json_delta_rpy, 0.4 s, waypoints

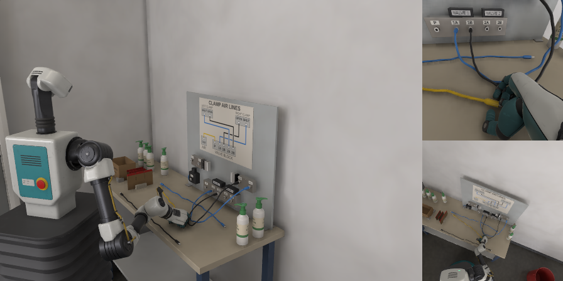R 384 -364 -3, 51 20 -83, 38 -93 1, 13, tips 17 27 106, 17 67 108, 6 43 74, -10 40 66, -21 39 60. Base. Camera -1035 -879 809, 94 23 -26, 24 -97 0

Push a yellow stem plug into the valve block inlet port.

{"arm": {"position": {"x": -0.4, "y": -0.1, "z": -2.6}, "rotation": {"roll": 0.2, "pitch": 0.1, "yaw": 0.0}, "grip": 0.15, "thumb": {"thumb_x": -0.1, "thumb_y": -1.0, "thumb_z": 0.9}, "index": {"index_x": -0.1, "index_y": 0.4, "index_z": 0.0}, "middle": {"middle_x": -1.0, "middle_y": 1.0, "middle_z": 0.0}, "ring": {"ring_x": -0.8, "ring_y": 0.1, "ring_z": 0.0}, "little": {"little_x": -0.2, "little_y": 0.9, "little_z": 0.0}}}
